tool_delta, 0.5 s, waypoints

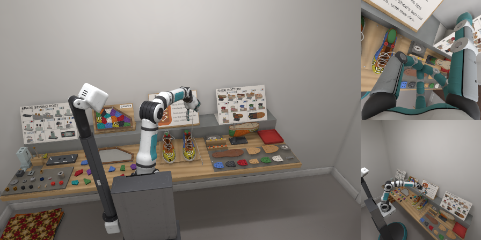R 63 834 1492, 26 80 54, 93 -5 -37, 1, tips 0 -7 133, 100 -33 140, 6 8 134, -6 7 134, -89 -29 145. Base. Camera 1203, -3 53 85, 100 5 0

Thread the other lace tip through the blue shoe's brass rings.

R499502502500499497499t500506495i501500499m495494495r505495494l500500500 B500500500
